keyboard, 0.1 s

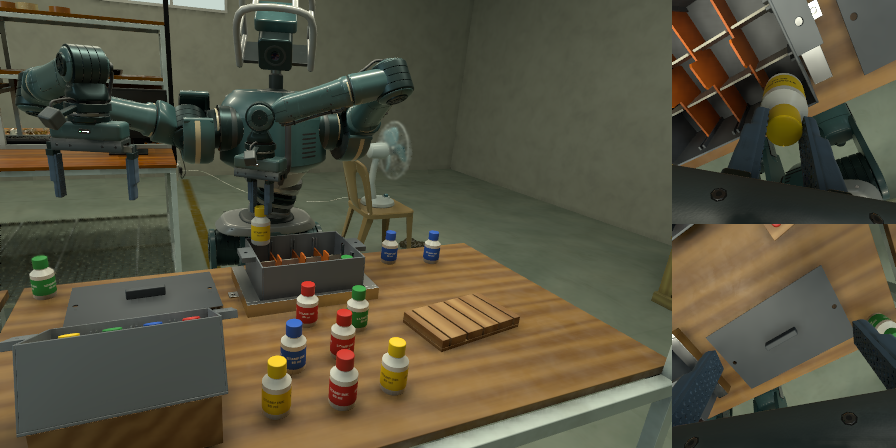R -407 218 758, -1 100 0, -100 -1 -9, 110. L -158 304 995, 1 100 1, -95 0 32, 27. Base. Camera 492, 2 32 95, 100 -6 0

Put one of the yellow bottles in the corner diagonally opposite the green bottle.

L> f17 s1 x6
